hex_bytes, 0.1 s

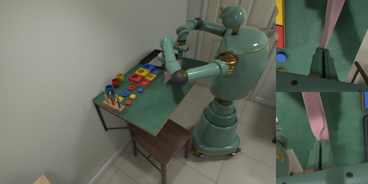R 263 659 1149, -2 100 1, -77 -2 64, 2. L 132 658 999, -1 100 1, 77 2 -64, 2. Base. Camera 1782, -8 65 76, 99 12 0

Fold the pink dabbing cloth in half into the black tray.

73483B7F37DE8097F5FEA8DB7BF7F381F7FC7EFFFF800800800
